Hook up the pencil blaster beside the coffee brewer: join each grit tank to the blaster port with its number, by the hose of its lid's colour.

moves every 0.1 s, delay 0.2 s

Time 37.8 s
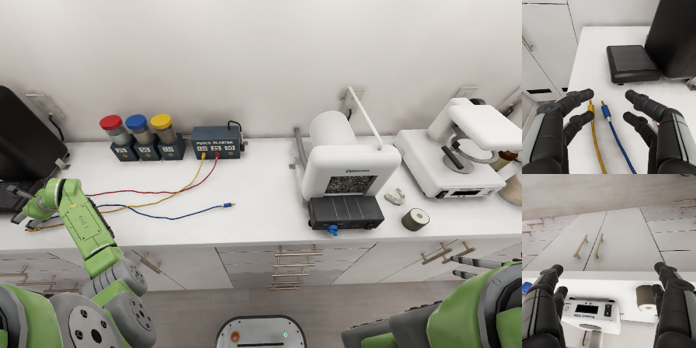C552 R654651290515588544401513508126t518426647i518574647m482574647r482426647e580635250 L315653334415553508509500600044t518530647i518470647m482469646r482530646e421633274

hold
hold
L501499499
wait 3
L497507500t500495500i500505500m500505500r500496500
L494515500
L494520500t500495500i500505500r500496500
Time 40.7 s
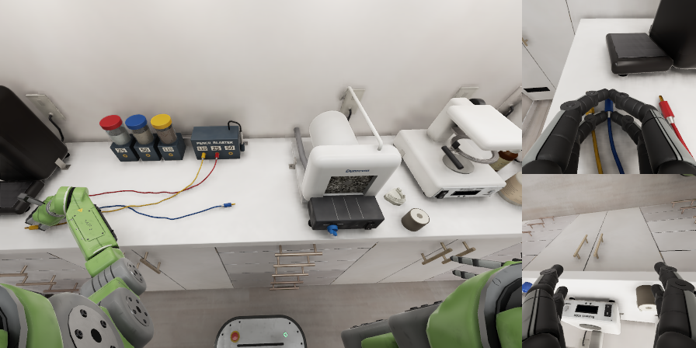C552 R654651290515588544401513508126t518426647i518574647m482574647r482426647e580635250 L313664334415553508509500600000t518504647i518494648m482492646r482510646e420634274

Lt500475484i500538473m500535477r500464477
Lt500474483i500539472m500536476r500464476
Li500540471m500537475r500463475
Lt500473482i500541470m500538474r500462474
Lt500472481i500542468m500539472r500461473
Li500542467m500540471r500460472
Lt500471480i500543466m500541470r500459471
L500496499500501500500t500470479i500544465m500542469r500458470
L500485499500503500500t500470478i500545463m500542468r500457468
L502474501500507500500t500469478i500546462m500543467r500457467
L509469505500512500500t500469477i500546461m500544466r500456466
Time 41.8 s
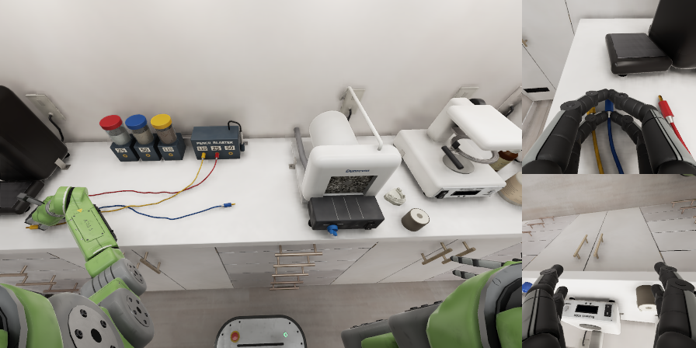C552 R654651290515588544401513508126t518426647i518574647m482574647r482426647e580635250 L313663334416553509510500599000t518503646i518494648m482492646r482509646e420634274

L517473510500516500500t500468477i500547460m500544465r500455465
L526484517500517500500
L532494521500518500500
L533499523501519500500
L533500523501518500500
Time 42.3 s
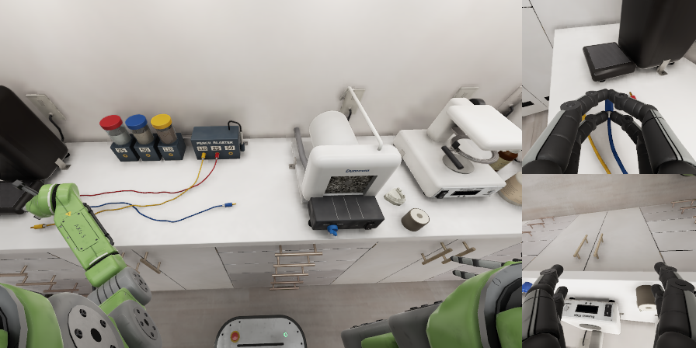C552 R654651290515588544401513508126t518426647i518574647m482574647r482426647e580635250 L323651341421553530535501594000t518503646i518494648m482492646r482509646e423636270

L534499523500518500500
L534500523500519500500
L534500523500519500500
L533499523501518499500e506505497
L533500522501518499500e504505499
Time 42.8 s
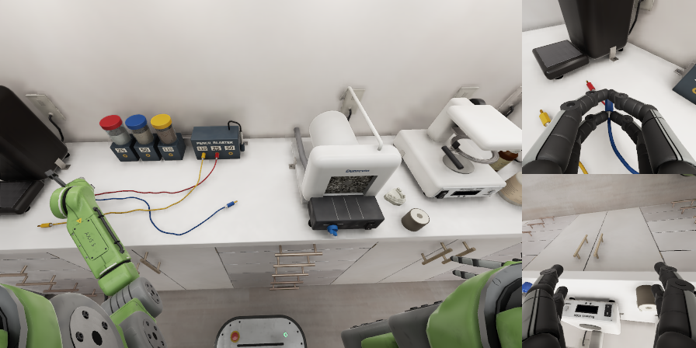C552 R654651290515588544401513508126t518426647i518574647m482574647r482426647e580635250 L342651355435553555565501576000t518503646i518494648m482492646r482509646e430639265

L533500523500519500500
L533499523500519500500
L533499522500519499500
L533500522500519499500
L533500523500518499500
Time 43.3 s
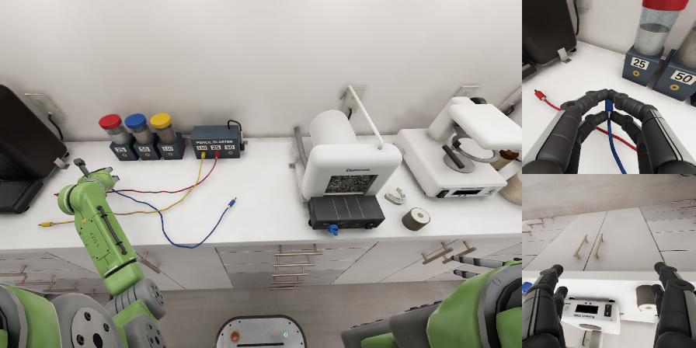C552 R654650290515588544401513508126t518426647i518574647m482574647r482426647e580634250 L361650369458553574587501549000t518503646i518494648m482492646r482509646e433639264

L533500523500518500500
L530501522501518500500
L525504521501517499500
L517506518500514499500
L508508513500510500500
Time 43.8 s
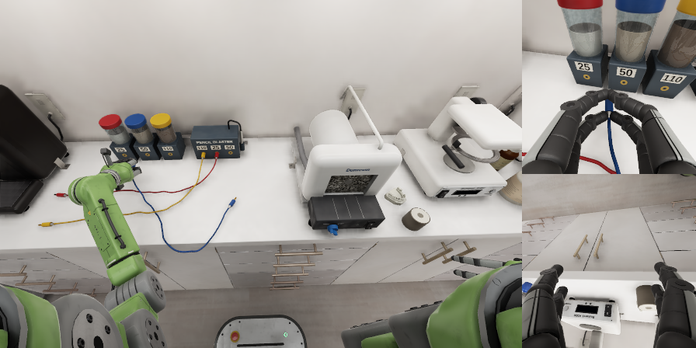C552 R654650290515588544401513508126t518426647i518574647m482574647r482426647e580634250 L378650381482553583598501520000t518503646i518494648m482492646r482509646e432638268

L501509509500506500500
L499507505
L499504502
L500502500
L500500500
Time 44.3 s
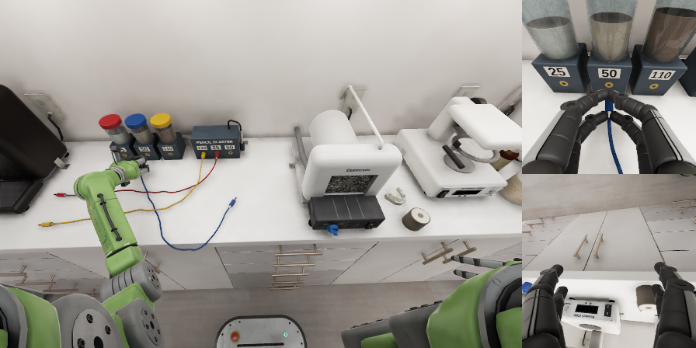C552 R654650290515588544401513508126t518426647i518574647m482574647r482426647e580634250 L383655388496553585600500504000t518503646i518494648m482492646r482509646e429636273

hold
hold
L499499504500501500500
L498499508
L499499509
L499500509
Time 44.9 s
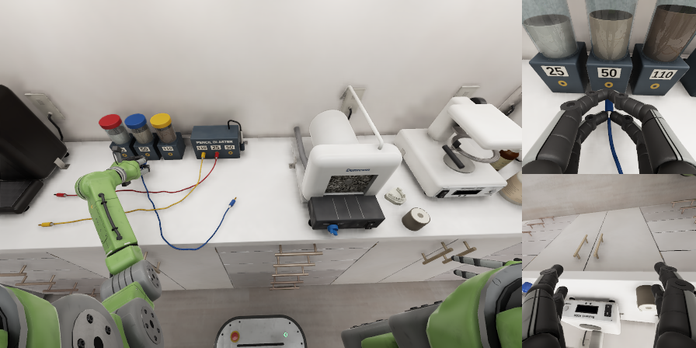C552 R654650290515588544401513508126t518426647i518574647m482574647r482426647e580634250 L383656389496553585600500504000t518503646i518494648m482492646r482509646e428635274

L499500509
L500499509
L500499505
hold
hold
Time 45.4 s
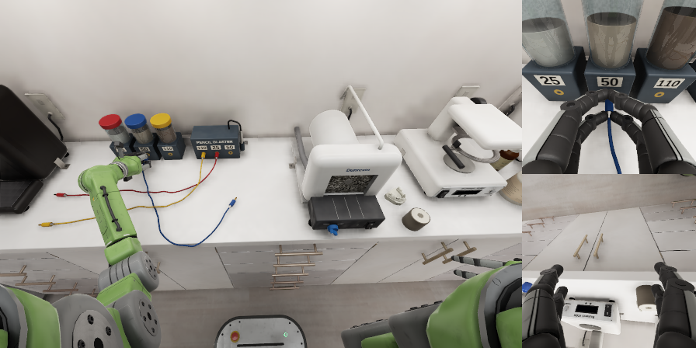C552 R654650290515588544401513508126t518426647i518574647m482574647r482426647e580634250 L382656394497553584600500503000t518503646i518494648m482492646r482509646e426633278

hold
hold
L500498503
L500499506
L500499508
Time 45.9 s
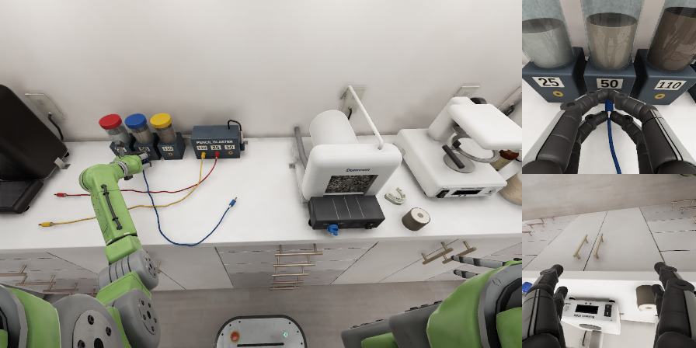C552 R654650290515588544401513508126t518426647i518574647m482574647r482426647e580634250 L382656396497553584600500503000t518503646i518494648m482492646r482509646e426633279

L500499510
L499498512
L499498514
hold
hold
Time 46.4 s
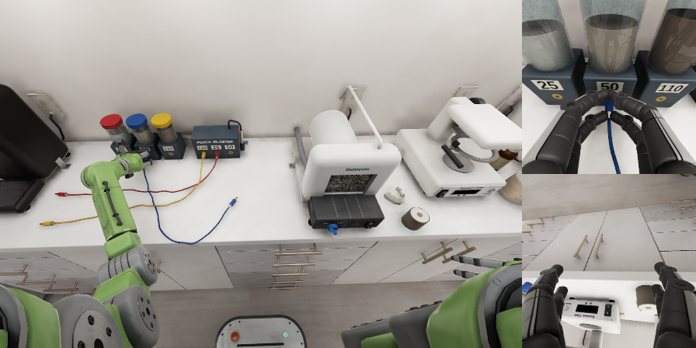C552 R654650291515588544401512508126t518426647i518574647m482574647r482426647e580635251 L382656399497554584600500503000t518503646i518494648m482492646r482509646e425631282

hold
L499500504t500469477i500546461m500544466r500456466
L499500499t500481486i500533475m500532479r500468479
L500500499t500506497i500503493m500503495r500496495
L500499499t500524501i500479499m500481500r500518500
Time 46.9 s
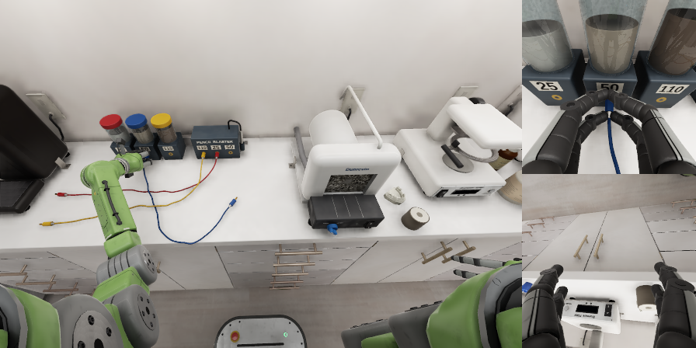C552 R654650291515588544401513508126t518426647i518574647m482574647r482426647e580635251 L382655398497554584600500503000t518503646i518494648m482492646r482509646e425631282

L500494497501498500500t500525502i500475501m500477501r500522501
L499488493501496500500m500476502r500522502
L497483489500493500500t500507500m500490501r500510501
L492481486500489500500m500498500r500502500
L483485483500485500500
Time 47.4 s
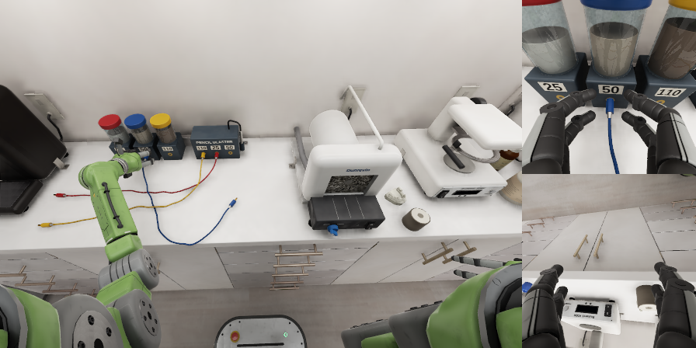C552 R654650290515588544401513508126t518426647i518574647m482574647r482426647e580634250 L382652395493553584600500508041t518529647i518472647m482469647r482530647e427632279

L475491480500483500500
L469495479500482500500
L466497478501481500500
L465499478500481500500
L465499478500482500500
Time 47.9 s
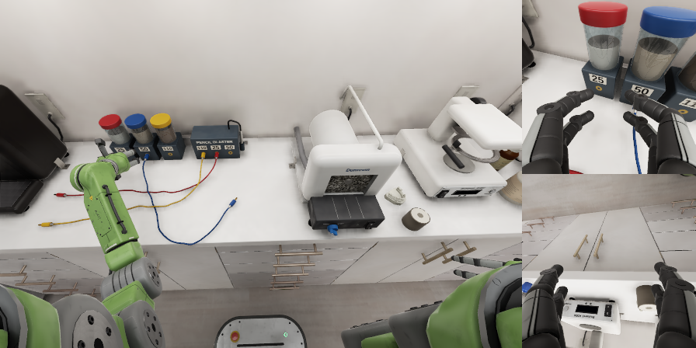C552 R654650290515588544401513508126t518426647i518574647m482574647r482426647e580634250 L371647387472553580594500533043t518530647i518470647m482470647r482530647e429634275

L466499478500482500500
L466499478500481501500
L466499478500481501500
L466499478500481500500
L466499479500481500500
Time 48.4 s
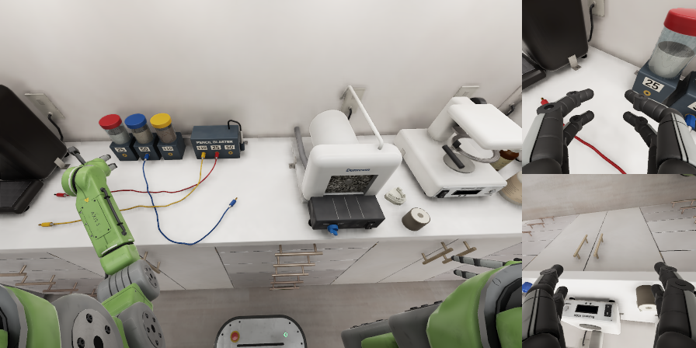C552 R654650290515588544401513508126t518426647i518574647m482574647r482426647e580634250 L349646374444553564575500566043t518530647i518470647m482470647r482530647e428634273

L465499479499481500500
L465499479499481500500
L466499479500482500500
L471503482500483501500
L476506486500484501500
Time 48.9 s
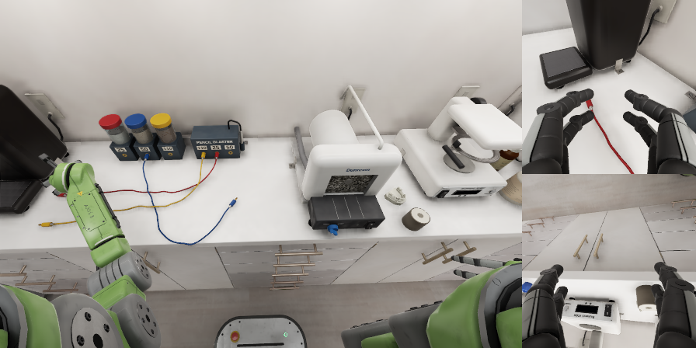C552 R654650290515588544401513508126t518426647i518574647m482574647r482426647e580634250 L330646362426553540547500588043t518530647i518470647m482470647r482530647e423631277

L484510493500489500500
L491512498500493500500
L496509499
L498505500500499500500
L499504499
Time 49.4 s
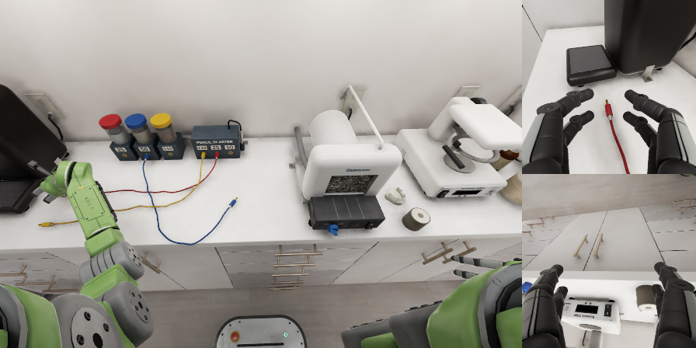C552 R654650290515588544401513508126t518426647i518574647m482574647r482426647e580634250 L320651357418553524528500596043t518530647i518470647m482470647r482530647e419627282

L499501499
hold
hold
hold
L497507501t500495500i500505500m500505500r500495500
L493514503
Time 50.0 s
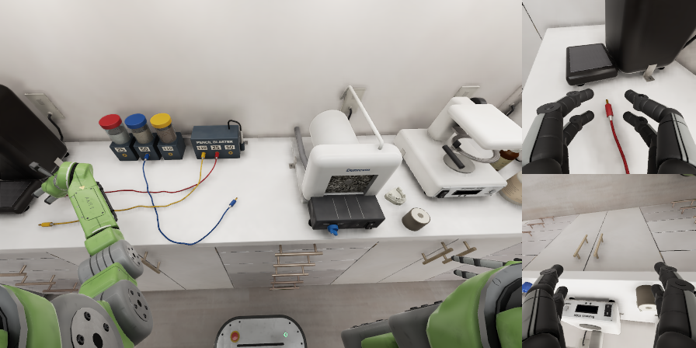C552 R654650290515588544401513508126t518426647i518574647m482574647r482426647e580634250 L319652357418553523527500596043t518530647i518470647m482470647r482530647e418627282

L493519504t500495500i500505500m500505500r500495500
L495520503t500495500i500505500m500505500r500495500
L498517501t500495500i500505500m500505500r500495500
L499511499t500495500i500505500m500505500r500495500
L500505498t500495500i500505500m500505500r500495500
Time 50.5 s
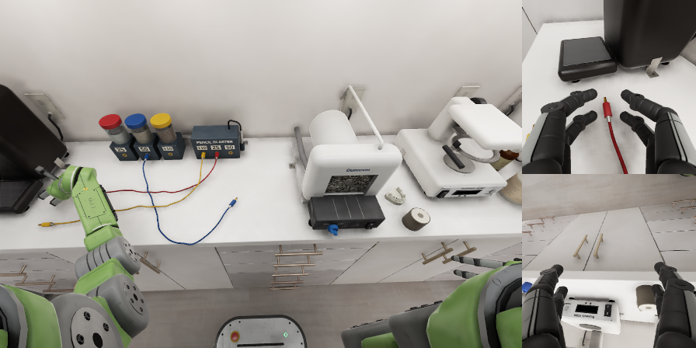C552 R654650290515588544401513508126t518426647i518574647m482574647r482426647e580634250 L316660359418553523527500596031t518523647i518476647m482475647r482525647e416626284

Lt500495500i500505500m500505500r500495500
Lt500495500i500505500m500505500r500495500
Lt500495500i500505500m500505500r500495500
Lt500495500i500505500m500505500r500495500
Lt500495500i500505500m500505500r500495500
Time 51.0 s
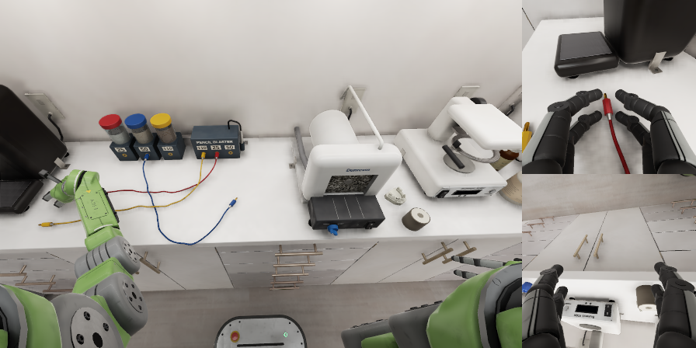C552 R654650290515588544401513508126t518426647i518574647m482574647r482426647e580634250 L316663359418553523527500596016t518515647i518483647m482483647r482517647e416626284

Lt500495500i500506500m500505500r500495500
Lt500495500i500506500m500505500r500495500
Lt500495500i500506500m500500499r500500499
Lt500498499i500503498m500505498r500495498
Lt500490494i500516491m500519491r500481491
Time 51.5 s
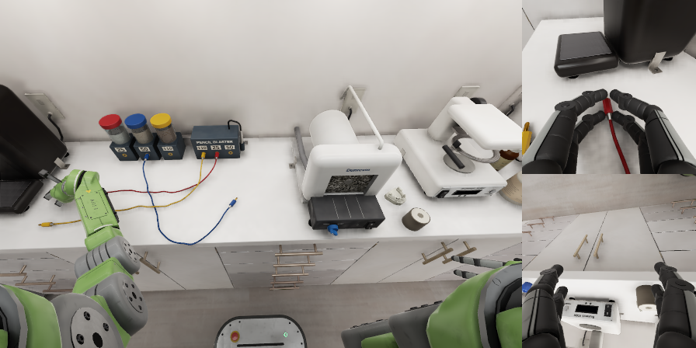C552 R654650290515588544401513508126t518426647i518574647m482574647r482426647e580634250 L316663359418553523527500596002t518508647i518490647m482487647r482512647e416626284

Lt500492495i500514492m500517493r500484493
Lt500495498i500509497m500512496r500489496
Lt500495498i500509496m500510496r500490496
Lt500494497i500510495m500511495r500488495
Lt500492496i500512494m500513494r500487494
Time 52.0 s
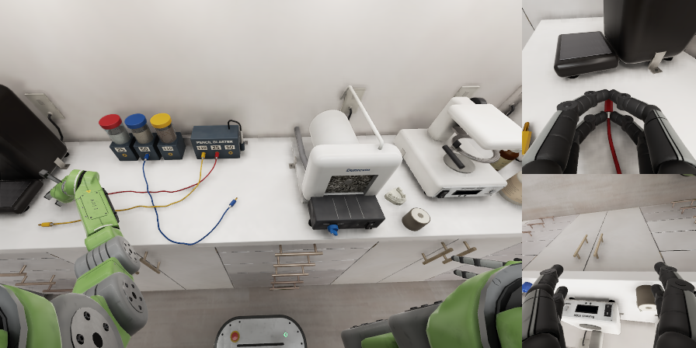C552 R654650290515588544401513508126t518426647i518574647m482574647r482426647e580634250 L316663359418553523527500596000t518505646i518494646m482491646r482509646e416626284

Lt500491496i500513494m500514494r500486494
Lt500491496i500514493m500515493r500484493
Lt500490495i500515492m500516492r500483492
Lt500489495i500516492m500517492r500482492
Lt500488494i500518491m500519491r500481491
Lt500487494i500519490m500520490r500480490
Lt500487493i500520489m500521489r500479489
Lt500486492i500521488m500522488r500477488
L500496499500501500500t500485492i500522488m500524488r500476487
L500485499500504500500t500484491i500524486m500525486r500475486
L502475500500507500500i500525486m500526486r500474485
L507471503500511500500t500483490i500526484m500527484r500473484
L512474505500515500500t500482490i500527484m500528484r500472484
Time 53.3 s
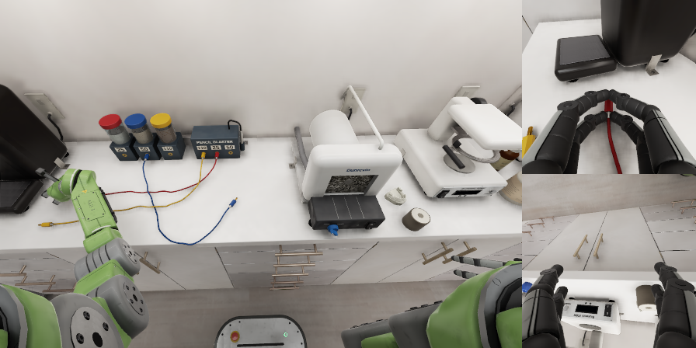C552 R654650290515588544401513508126t518426647i518574647m482574647r482426647e580634250 L316659358419553526531500595000t518504645i518494645m482491646r482509646e416626283

L517484508500517500500t500481489i500528483m500529483r500471482
L520493511500518500500i500529482m500530482r500470482
L522498512500518500500t500480488i500530481m500531481r500469481
L523499512501518500500t500479487i500531480m500532480r500468479
L523500512501518500500t500478487i500531479m500533479r500467479
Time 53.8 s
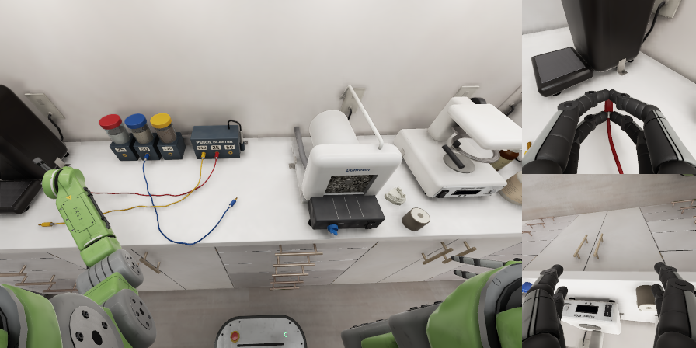C552 R654650290515588544401513508126t518426647i518574647m482574647r482426647e580634250 L325650364431553549558500582000t518504645i518495645m482491646r482509646e419629278

L523499512500518500500t500478486i500532478m500534478r500466477
L523499512500518500500t500477485i500533477m500535477r500465476
L523499512500518499500t500476485i500534476m500536476r500464475
L523500512500518499500t500476484i500535475m500537475r500463474
L523499512501518500500t500475484i500536474m500538474r500462473
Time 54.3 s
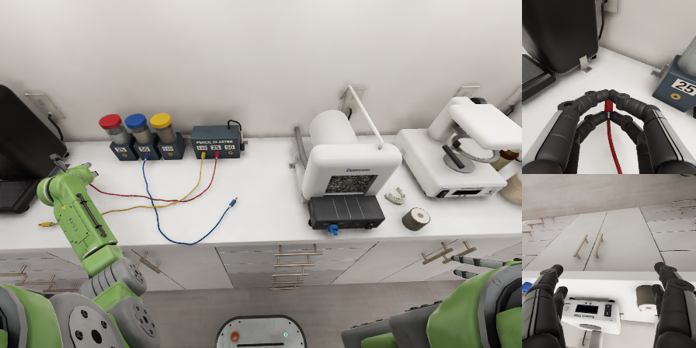C552 R654650290515588544401513508126t518426647i518574647m482574647r482426647e580634250 L338650372450553569581500558000t518504645i518495645m482491646r482509646e421631274

L523500512500518500500t500474483i500537473m500539473r500461472
L523499513500518500500t500474482i500538471m500540471r500460470
L522500513500518500500t500473481i500539470m500540470
L520502512500518499500t500472481i500539469m500541469r500459468
L516504512500516499500t500472480i500540468m500542468r500458467
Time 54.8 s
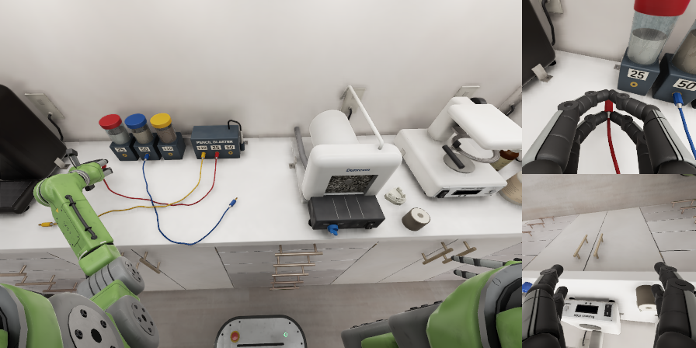C552 R654650290515588544401513508126t518426647i518574647m482574647r482426647e580634250 L351650379473553580595501531000t518504645i518495645m482491646r482509646e420631274

L511506511501513500500t500471480i500541467m500543467r500457466
L505508510501508500500
L501509507500504499500
L500506504
L499503502500501500500
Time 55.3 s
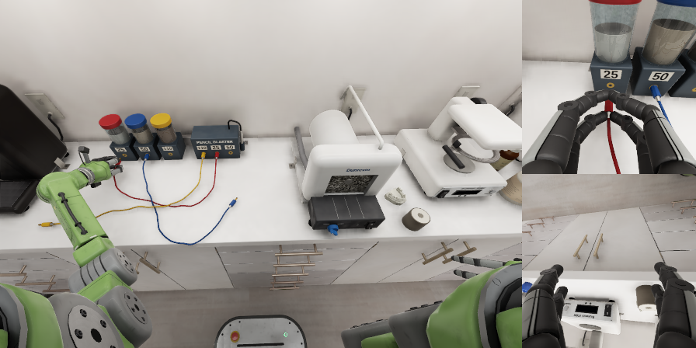C552 R654650290515588544401513508126t518426647i518574647m482574647r482426647e580634250 L359653386495553585600500506000t518504645i518495645m482491646r482509646e416628278

L500502501
hold
hold
L500499503
L501499508
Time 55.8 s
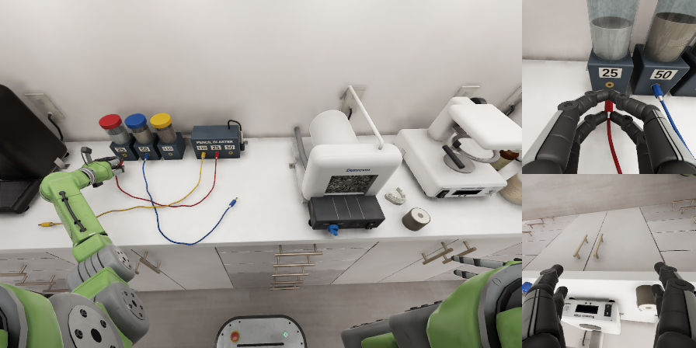C552 R654650290515588544401513508126t518426647i518574647m482574647r482426647e580634250 L359655388497553585600500504000t518504645i518495645m482491646r482509646e414626279

L501499510
L500500510
L500499509
L500499508
L500499505
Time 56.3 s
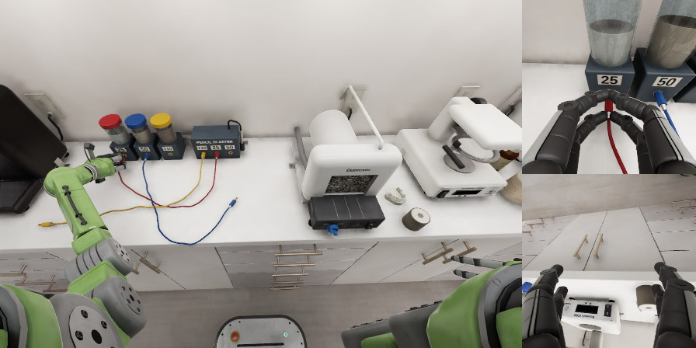C552 R654650290515588544401513508126t518426647i518574647m482574647r482426647e580634250 L359656393497553585600500504000t518504645i518495645m482491646r482509646e413624282

hold
hold
L500499502
hold
L500499503
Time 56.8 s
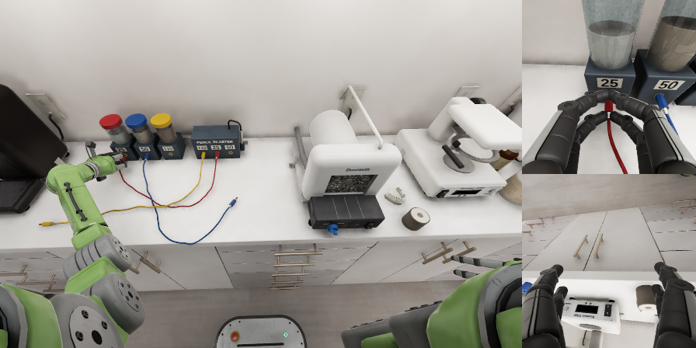C552 R654650291515588544401513508126t518426647i518574647m482574647r482426647e580635250 L359655395497553585600500504000t518504645i518495645m482491646r482509646e412623285

L500499505
L500499507
L500499508
L500499510
L500499512
L500499514
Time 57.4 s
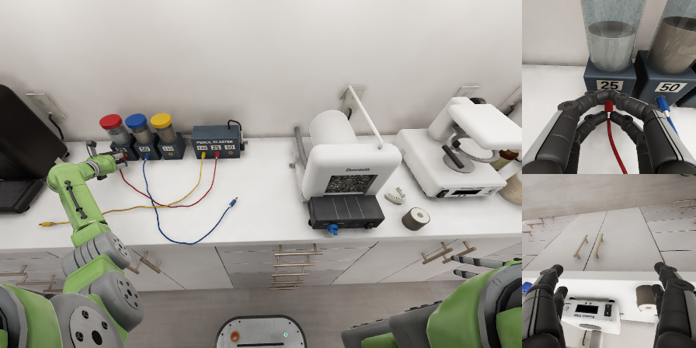C552 R654650291515588544401513508126t518426647i518574647m482574647r482426647e580635251 L359656396497554584600500504000t518504645i518495645m482491646r482509646e412622286

hold
hold
L499499504t500473481i500540469m500541469r500458468
L500499499t500485489i500526482m500528481r500472481
L500499499t500509499i500497497m500500496r500500496
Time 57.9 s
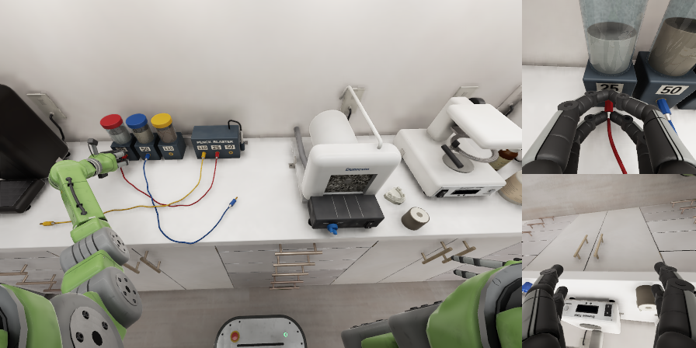C552 R654650291515588545401512508126t518426647i518574647m482574647r482426647e580635251 L358655398497554584600500504000t518504645i518495645m482491646r482509646e411620289

L501498499501499500500t500524501i500477501m500481500r500520500
L501493497501498500500t500523503i500475503m500477502r500523502
L500488493500496500500t500517502m500478502r500521502
L499484488500492500500m500491501r500509501
L497481483500489500500t500502500m500498500r500502500
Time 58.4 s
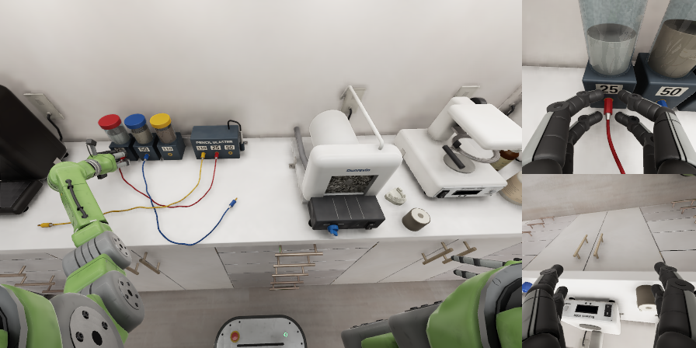C552 R654650290515589544401513508126t518426647i518574647m482574647r482426647e581634249 L359654396496553585600500505028t518524646i518479646m482478646r482522646e413622285

L493485477500486500500m500502500r500499500
L489490472500483500500
L487495468500482500500m500501500
L485497466500482500500
L484499466499482500500
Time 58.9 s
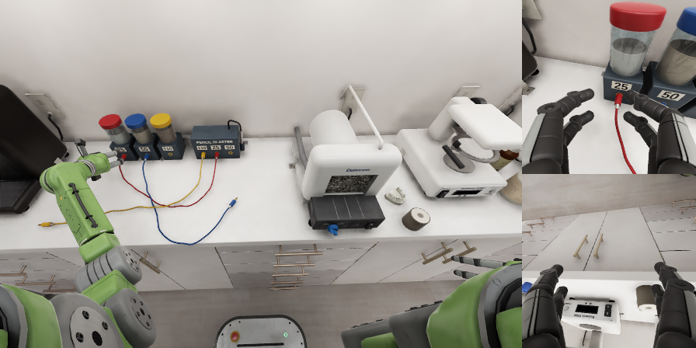C552 R654650290515588544401513508126t518426647i518574647m482574647r482426647e580634250 L356647388480554582597500524043t518530647i518471647m482469646r482531647e419628278

L484499466499481500500
L484499466500481500500
L485500467500482500500
L485500467499482500500
L484499466499481500500
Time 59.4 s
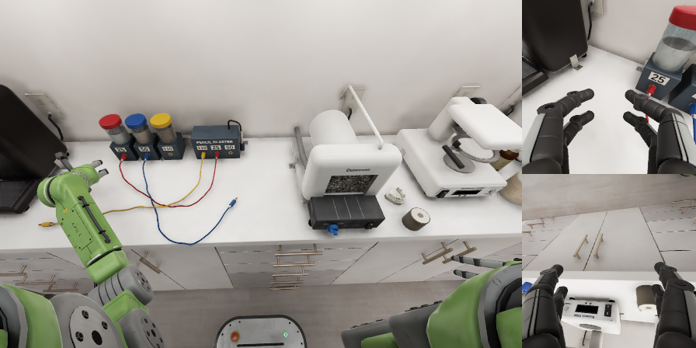C552 R654650290515588544401513508126t518426647i518574647m482574647r482426647e580634250 L347646369453554570583499556043t518530647i518471647m482470646r482530646e426633269

L484499466499481499500
L484499466499481499500
L484500466499481500500
L484500466499482500500
L484500466499482500500
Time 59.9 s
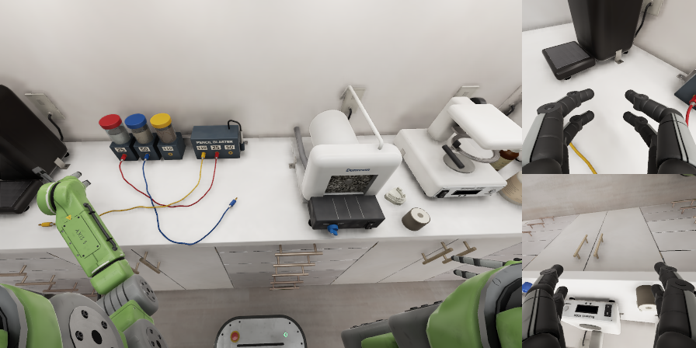C552 R654650290515588544401513508126t518426647i518574647m482574647r482426647e580634250 L337646349431555547556499583043t518530647i518471647m482470646r482530646e430634265

L484500468500481500500
L486503473500483500500
L487507479499485500500
L490511488499489500500
L493512496499494500500
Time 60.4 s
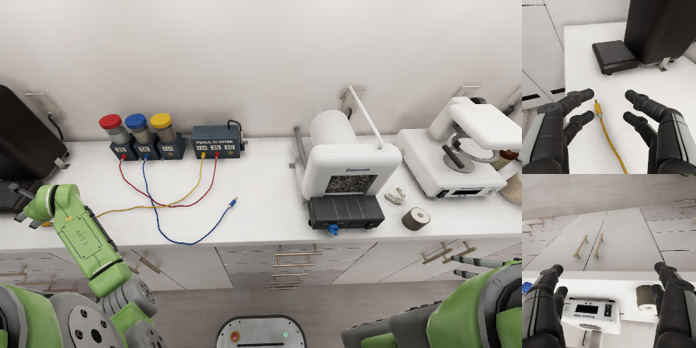C552 R654650291515588544401513508126t518426647i518574647m482574647r482426647e580634250 L329646331420556522526499597043t518530647i518471647m482470646r482530646e429634264

L496509499500497500500
L498506500
hold
L500501499
hold
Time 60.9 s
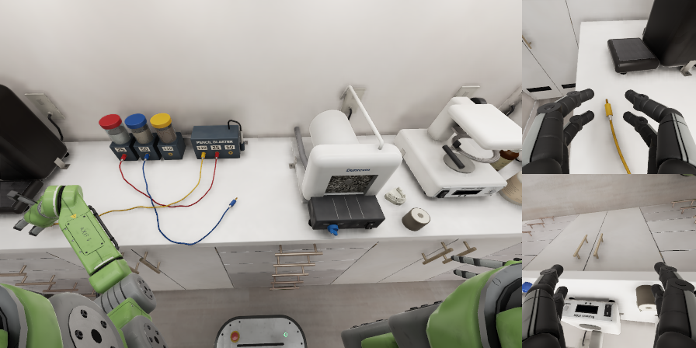C552 R654650290515588544401513508126t518426647i518574647m482574647r482426647e580634250 L325651328418556512515500599043t518530647i518471647m482470646r482530646e428634266

hold
L499500499
hold
hold
hold
L497507500t500495500i500505500m500505500r500495500
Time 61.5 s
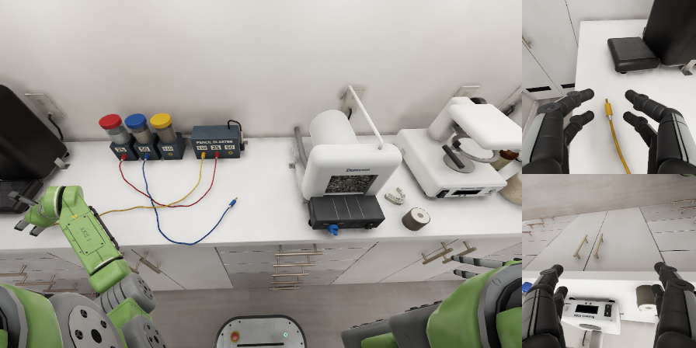C552 R654650290515588544401513508126t518426647i518574647m482574647r482426647e580634250 L325652328418556512515500599043t518530647i518471647m482470646r482530646e428634266

L493515502
L492519503t500495500i500505500m500505500r500495500
L494520502t500495500i500506500m500505500r500495500
L497517500t500495500i500505500m500505500r500495500
L499511499500500500500t500495500i500506500m500505500r500495500
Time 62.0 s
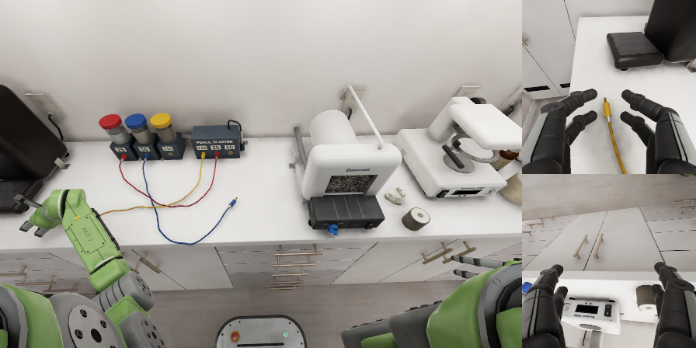C552 R654650290515588544401513508126t518426647i518574647m482574647r482426647e580634250 L322659329418556512515500599033t518525647i518476647m482475646r482525646e427635267

L500506498t500495500i500506500m500505500r500495500
Lt500495500i500506500m500505500r500495500
Lt500495500i500506500m500505500r500495500
Lt500495500i500506500m500505500r500495500
Lt500495500i500506500m500505500r500495500
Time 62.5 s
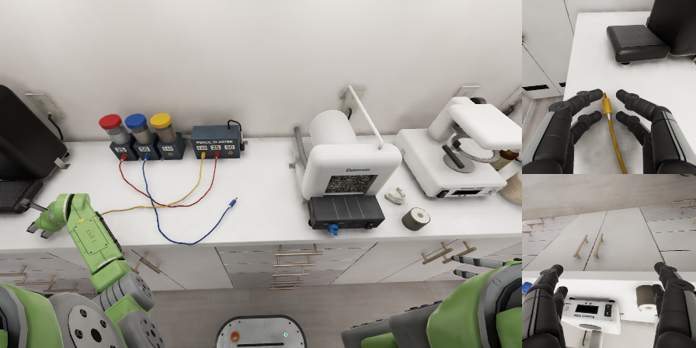C552 R654650290515588544401513508126t518426647i518574647m482574647r482426647e580634250 L322663329418556512515500599018t518517647i518483647m482482646r482519647e426635267

Lt500495500i500506500m500505500r500495500
Lt500495500i500506500m500505500r500495500
Lt500495500i500506500m500505500r500495500
L500500499t500495500m500501500r500499500
Lt500496498i500508496m500508497r500492497
